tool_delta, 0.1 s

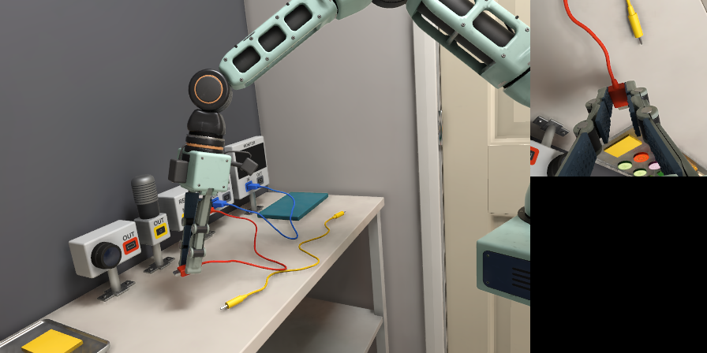R -161 271 628, -26 95 -15, 51 0 -86, 20. Camera 360, -3 23 97, 99 13 0

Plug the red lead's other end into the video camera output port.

R490480483506500518480
